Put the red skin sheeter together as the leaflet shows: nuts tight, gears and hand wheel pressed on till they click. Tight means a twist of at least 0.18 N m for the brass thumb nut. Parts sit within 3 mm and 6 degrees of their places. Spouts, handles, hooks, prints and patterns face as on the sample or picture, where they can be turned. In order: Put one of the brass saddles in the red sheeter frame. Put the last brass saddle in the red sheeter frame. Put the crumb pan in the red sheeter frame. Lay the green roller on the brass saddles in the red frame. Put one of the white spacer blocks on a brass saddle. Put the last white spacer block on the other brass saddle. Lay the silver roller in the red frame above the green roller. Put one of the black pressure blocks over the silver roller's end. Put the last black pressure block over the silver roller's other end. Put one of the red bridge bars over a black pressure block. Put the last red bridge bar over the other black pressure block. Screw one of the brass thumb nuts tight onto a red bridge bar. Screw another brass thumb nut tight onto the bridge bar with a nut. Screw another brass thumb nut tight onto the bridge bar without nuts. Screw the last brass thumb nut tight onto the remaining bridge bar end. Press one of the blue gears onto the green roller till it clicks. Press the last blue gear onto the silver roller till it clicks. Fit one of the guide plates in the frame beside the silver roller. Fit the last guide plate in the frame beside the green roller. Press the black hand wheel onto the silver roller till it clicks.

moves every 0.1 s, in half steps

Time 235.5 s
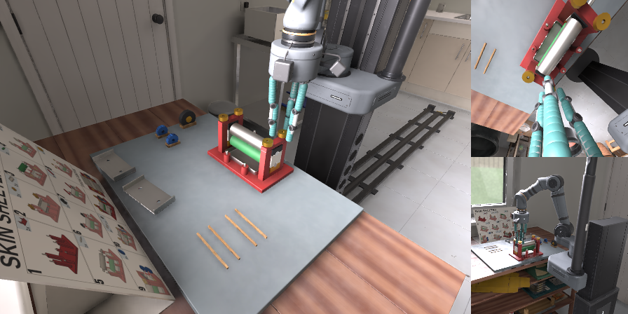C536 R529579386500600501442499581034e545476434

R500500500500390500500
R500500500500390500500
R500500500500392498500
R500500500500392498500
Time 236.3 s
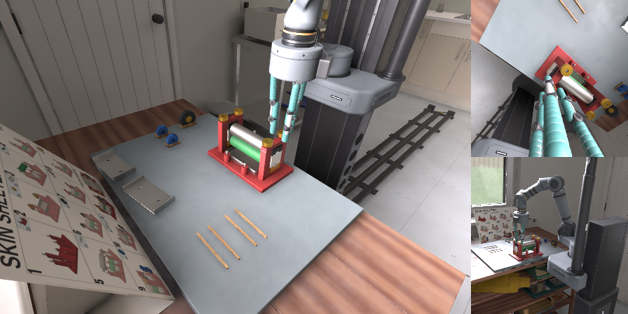C536 R529579386500600501424501435034e543477436

R500500500500392498500
R500500500500390500500
R500500500500390500500
R500500500500394500500
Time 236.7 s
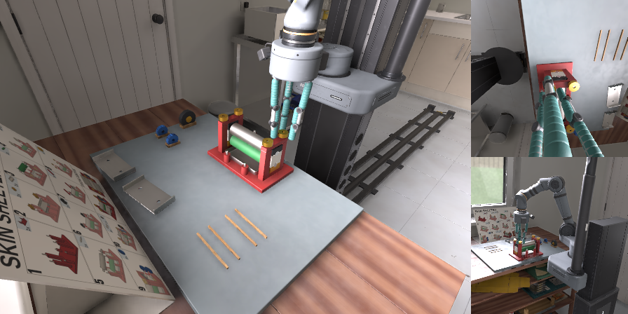C536 R529579386500600501496501400034e541478437

R500500500500410500500
R500500500500430500479
R500500500500456500500
R500500500500478500500
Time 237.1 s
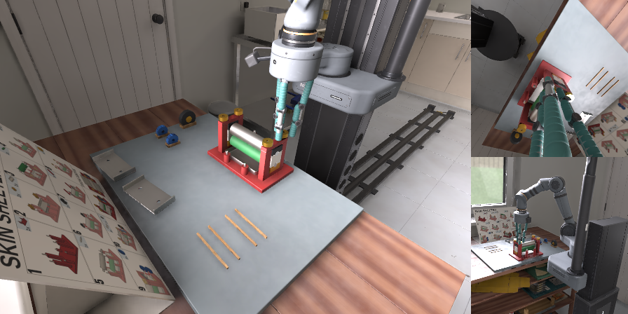C536 R529579386500600501548501412027e541478437

hold
hold
R500500500500500500500
hold
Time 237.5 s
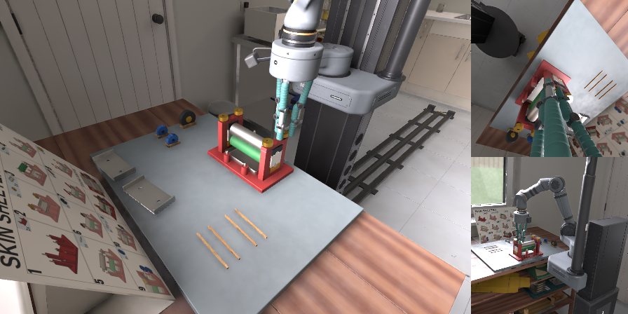C536 R529579386500600501551501414024e541478437

R500500500500504500500
R500500500500528500500
R500500500500556500500
R500500500500582500500
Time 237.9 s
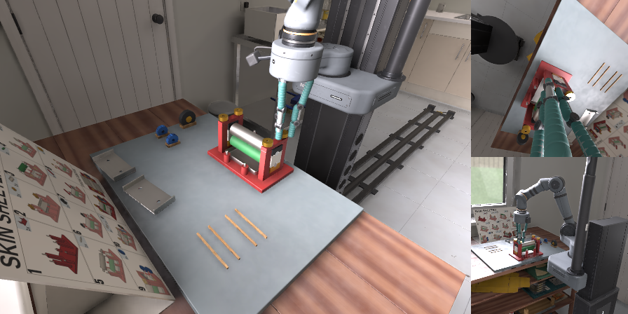C536 R529579386500600501532501405024e541478437

R500500500500600500500
R500500500500608500500
R500500500500608500500
R500500500500608500500
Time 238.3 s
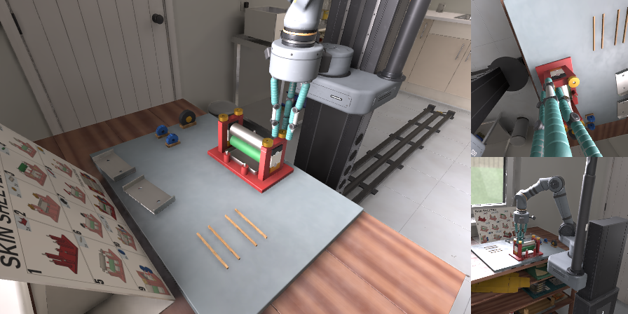C536 R529579386500600501456501410023e542477436

R500500500500610500500
R500500500500610502500
R498500500500610502500
R498500500500608500500
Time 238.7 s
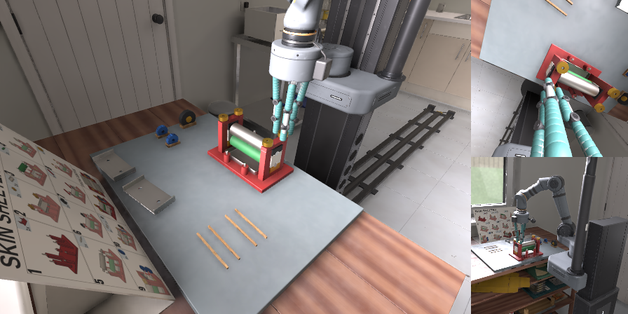C536 R529579386500600501404501472023e543477435

R498500500500608500500e500500500
R498500500502610502500
R498500500502610502500
R500500500502610500500
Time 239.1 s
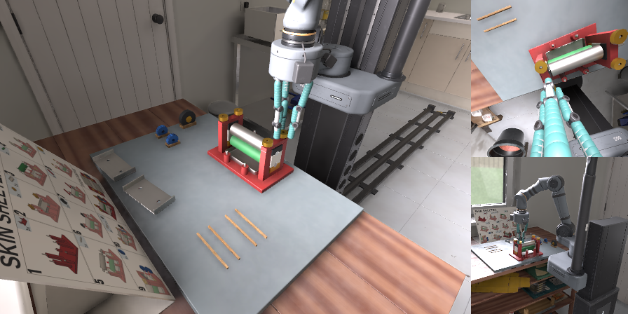C536 R529579386501600501414500551023e544476435

R498500500502610500500
R498500500502608500500
R498500500502608500500
R500500500502610500500
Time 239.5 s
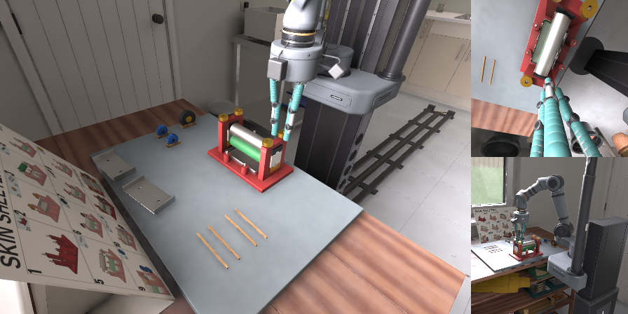C536 R529579386501600501479500598023e546476434

R500500500502610500500
R500500500502610500500
R500500500502608500500
R500500500502608500500
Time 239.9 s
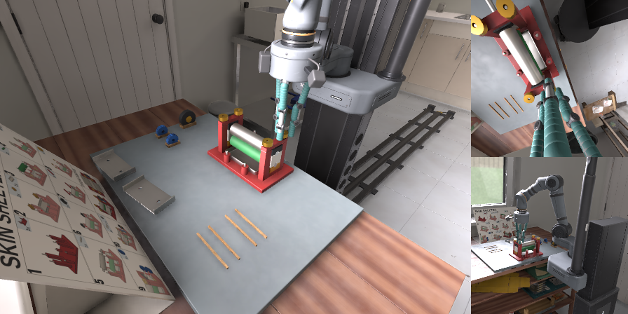C536 R529579386501600500558499582023e549475433

R500498500502610500500
R500498500502610500500
R500498500502610500500e507500495
R500498500502608502500
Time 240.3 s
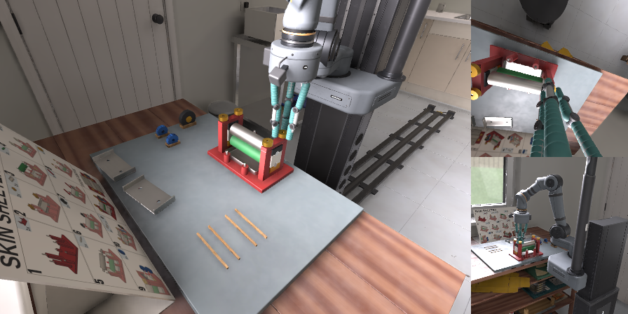C536 R529579386501600500599499512023e551475432

R500498500502606500500
R500498500502592500500
R500498500502570500510
R500498500502544500500
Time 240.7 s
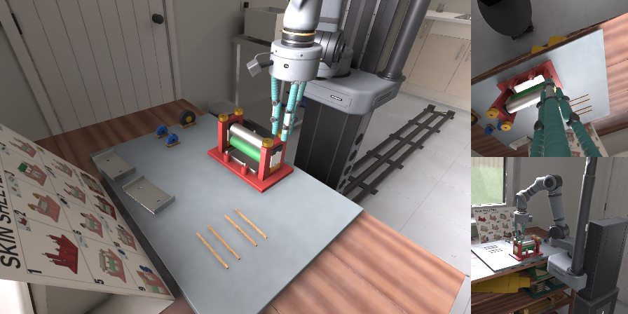C536 R529579386500600500585500447024e554475431

R498498500502522500500
hold
hold
R502502500500500500500
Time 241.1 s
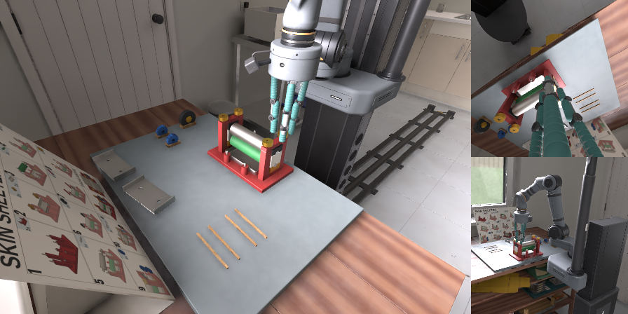C536 R529579386500600501579500439034e554475430

hold
hold
hold
R500500502500472500500
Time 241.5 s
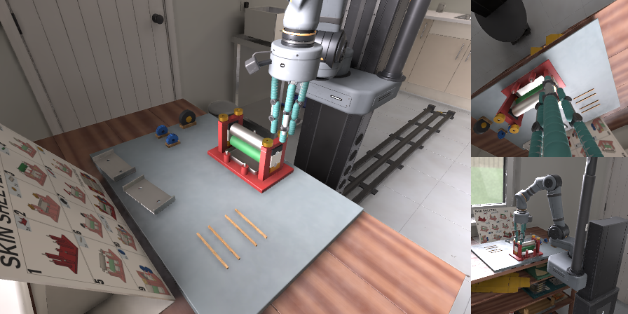C536 R529579386500600501581500441034e554475430

R500500502500442500500
R500500500500416500500
R500500500500400500500
R500500500500392500500
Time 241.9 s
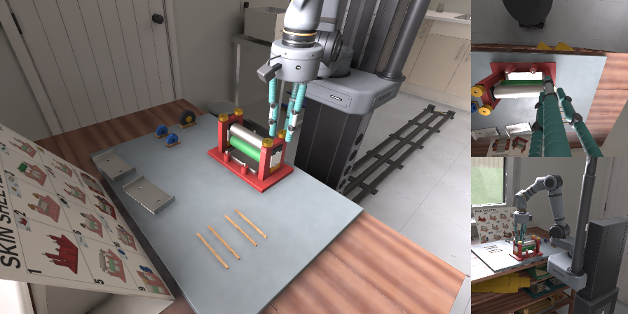C536 R529579386500600501600500503034e552475431

R500500500500390498500
R500500500500392498500
R500500500500392498500
R500498500500390500500
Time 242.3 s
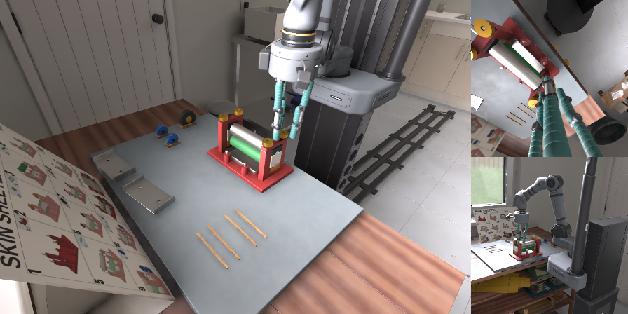C536 R529579386500600501566499575034e549475432

R500498500500390500500
R500500500500392498500
R498500500500392498500
R498500500500390498500
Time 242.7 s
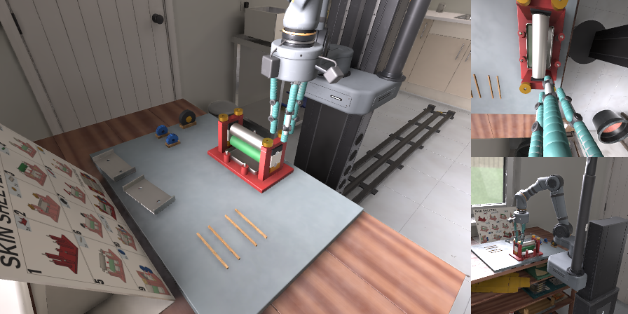C536 R529579386500600501489499599034e547476434

R500500500500390498500
R500500500500392498500
R500500500500392500500
R500500500500390500500
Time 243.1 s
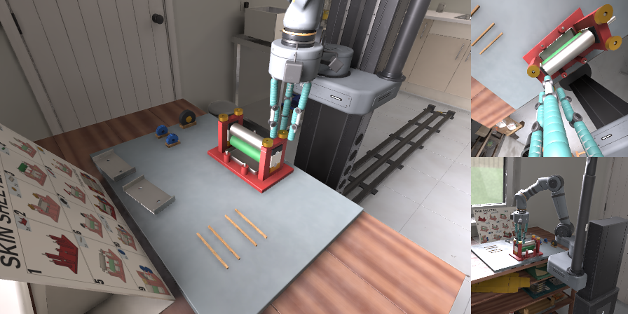C536 R529579386500600501420499560034e545476434

R500500500500390498500
R500500500500392498500
R500500500500392498500
R500500500500390500500
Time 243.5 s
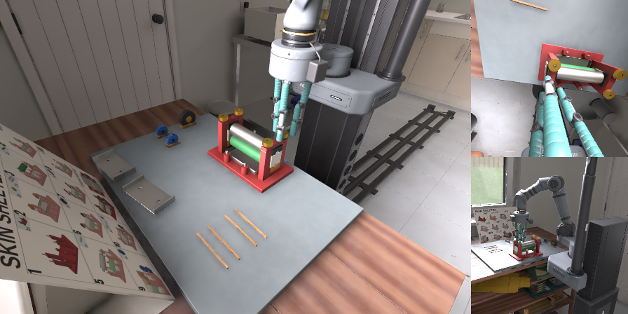C536 R529579386500600501402501482034e543477435

R500500500500390500500
R500500500500390500500
R500500500500392498500
R500500500500392498500
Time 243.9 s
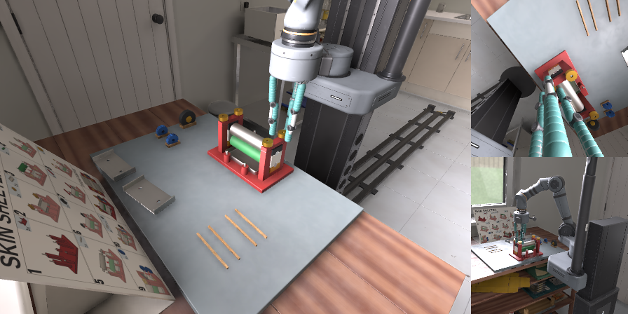C536 R529579386500600501447501415034e542477436

R500500500500390500500
R500500500500390500500
R500500498500394500500
R500500500500410500500
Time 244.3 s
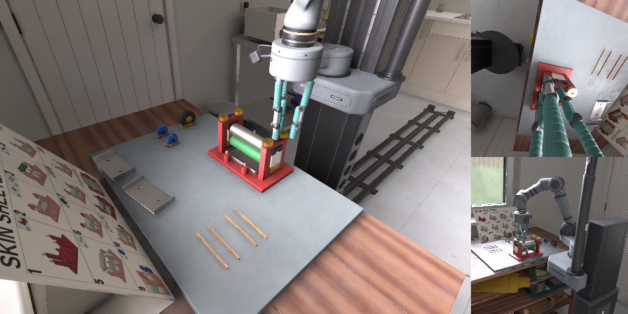C536 R529579386500600501524501403034e541478437

R500500500500430498479
R500500500500456498500
R500500500500478500500
hold
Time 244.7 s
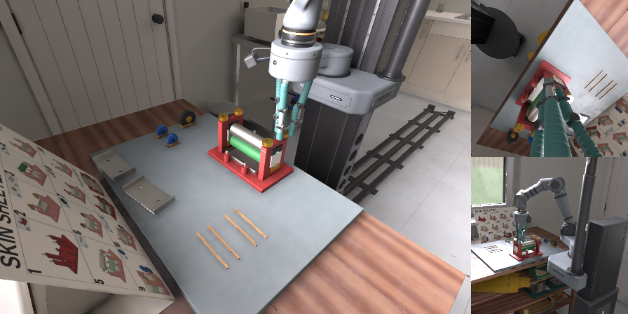C536 R529579386500600501551501414024e541478437

hold
R500500500
hold
hold
hold
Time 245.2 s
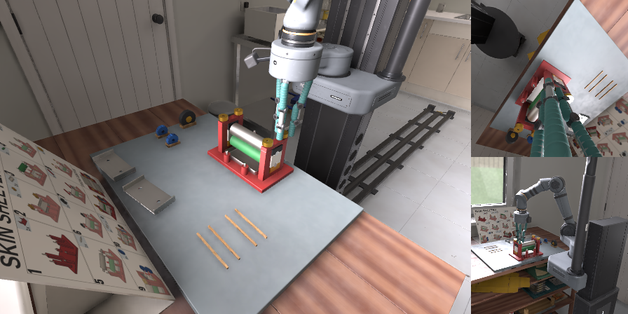C536 R529579386500600501551501414024e541478437

R500500500500526500500
R500500500500558500500
R500500500500584500500
R500500500500600502500
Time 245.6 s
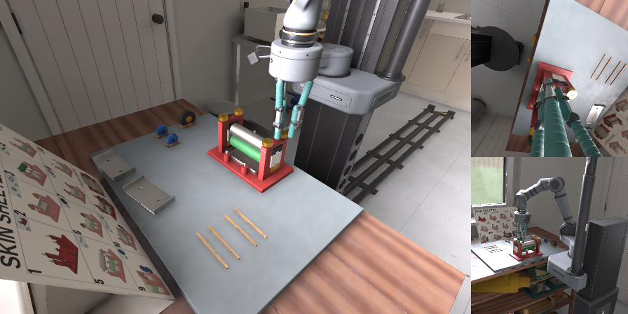C536 R529579386500600501515501401024e541478437

R500500500500606502500
R500500500500608502500
R500500500500610502500
R500500500500610502500
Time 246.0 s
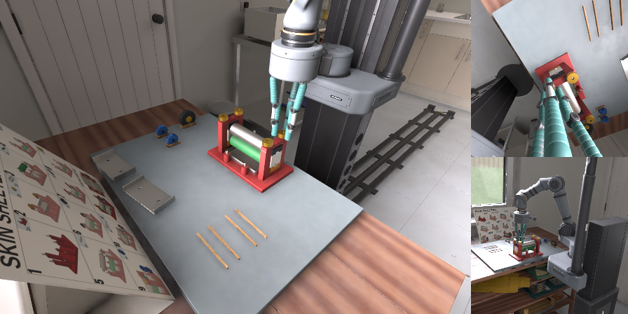C536 R529579386500600501438501422024e542477436

R498500500502610502500
R498500500502608502500
R498500500502608502500
R498500500502610502500
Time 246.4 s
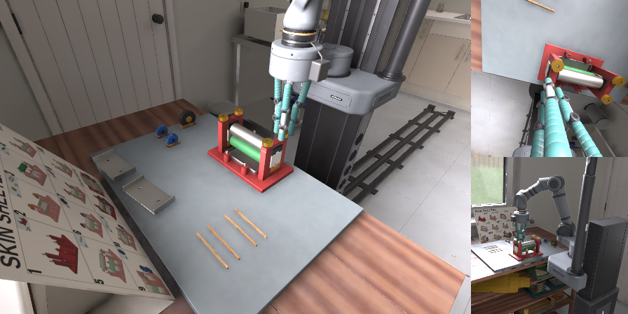C536 R529579386500600501400501492024e544477435

R498500500502610500500e500500498
R498500500502610500500
R498500500502608500500
R500500500502608500500
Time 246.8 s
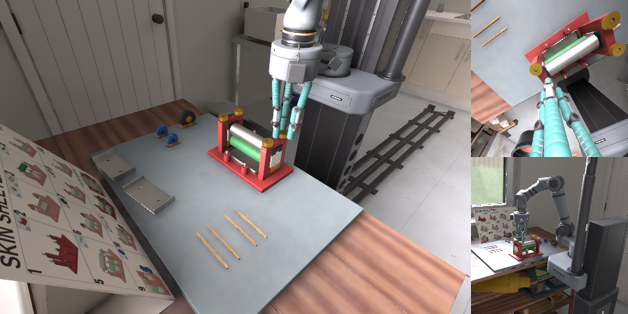C536 R529579386501600500426500568023e545476435

R498500500502610500500
R498500502502610500500
R498500502502610500500
R500498502502610500500
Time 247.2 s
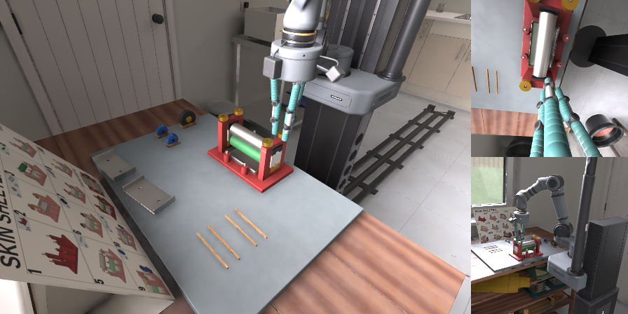C536 R529579386500600500500500600023e547476434

R500498502502610500500
R500498502502608500500
R500498500500608500500
R500498500500610500500
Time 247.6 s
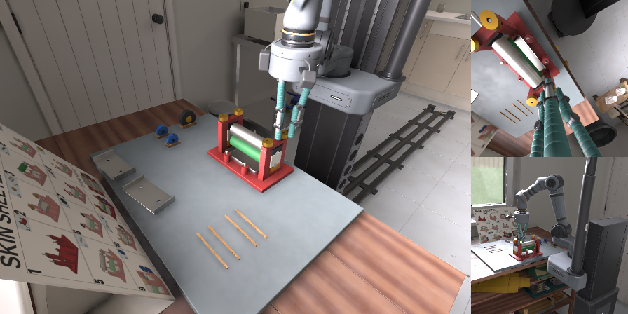C536 R529579386500600500573499568023e549475433

R500498500500610500500
R500498500500610500500
R500498500500608500500
R500498500500606500500e507500495
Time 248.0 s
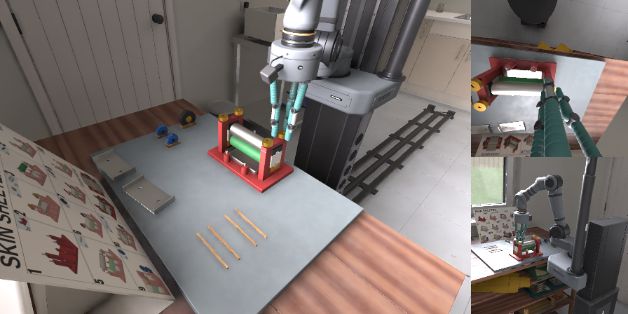C536 R529579386500600500600500492023e553475431

R500498500500590500500
R500498500500570500510
R500498500500544500500
R500498500500522500500
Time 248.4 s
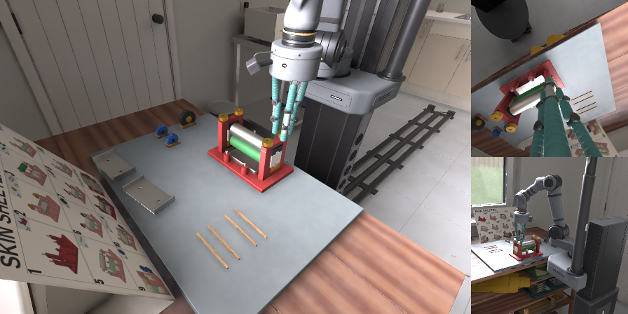C536 R529579386500600500582500442028e554475431

hold
R500500500500502500500
hold
hold
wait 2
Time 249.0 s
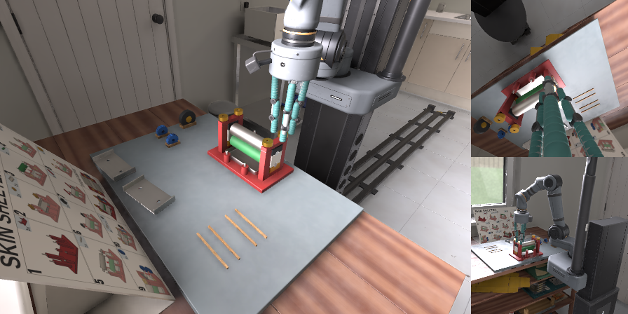C536 R529579386500600500579500439034e554475431

R500502500502472500500
R500500500502442500500
R500500500500418500500
R500500500500402498500
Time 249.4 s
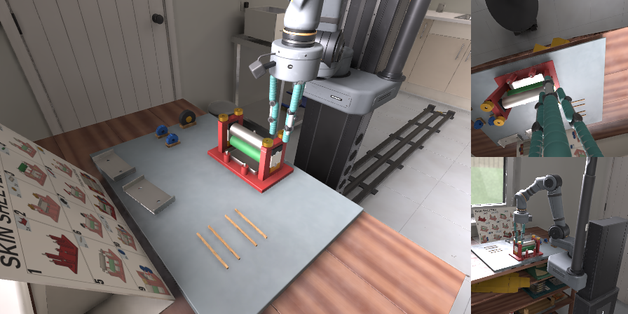C536 R529579386500600501596500473034e553475431

R500500502500394498500
R500500500500392500500
R500500500498392500500
R500500500500392498500
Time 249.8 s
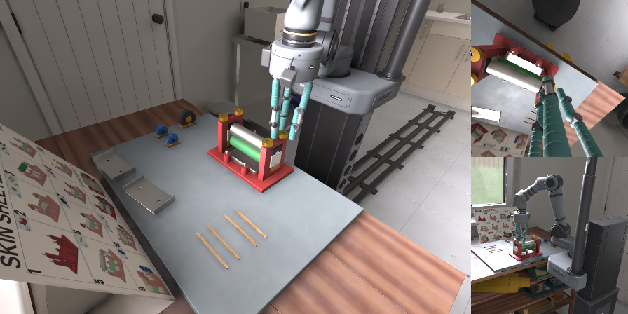C536 R529579386500600501586500551034e550475432

R498500500500392498500
R498500500500392498500
R500500500500392500500
R502500500500392500500
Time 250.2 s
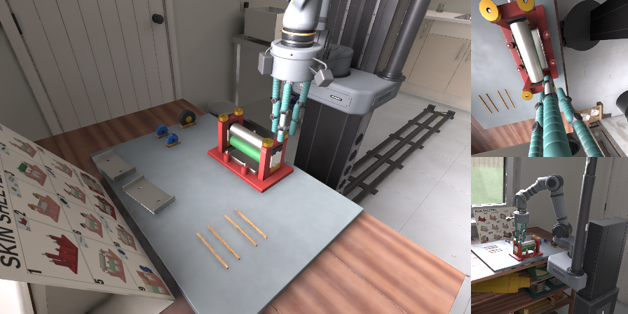C536 R529579386500600501522499598034e548476433

R500500500500392498500
R498500500500394498500
R500500500500392498500
R500500500500392500500
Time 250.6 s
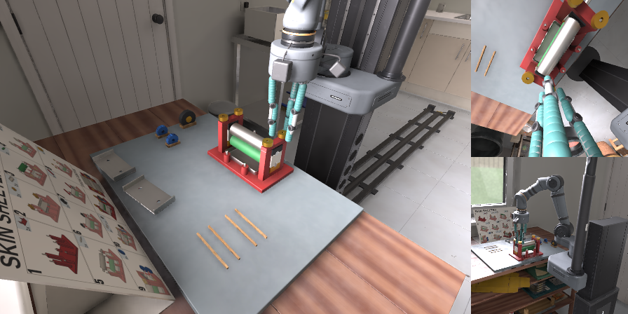C536 R529579386500600501444499583034e545476434

R500500500500392500500
R500500500500392498500
R500500500500392498500
R500500500500392500500
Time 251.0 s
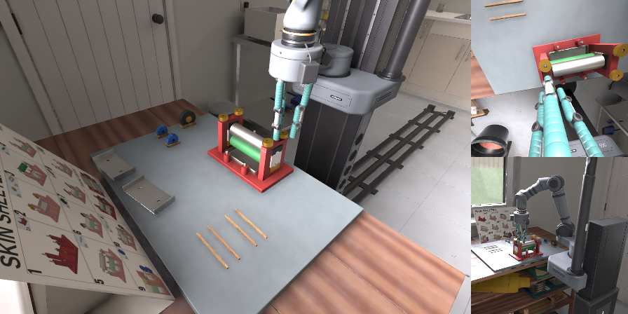C536 R529579386500600501401500516034e544477435

R500500500500392500500
R500500500500392498500
R500500500500392498500
R500500500500396500500
